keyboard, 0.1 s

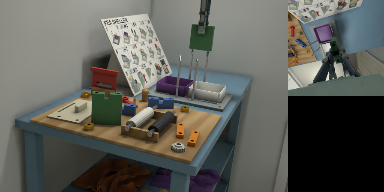R 232 150 1335, 0 100 0, 40 0 92, 19. Base. Camera 1262, 2 31 95, 100 -6 0

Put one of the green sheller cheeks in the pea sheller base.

> f2 x19
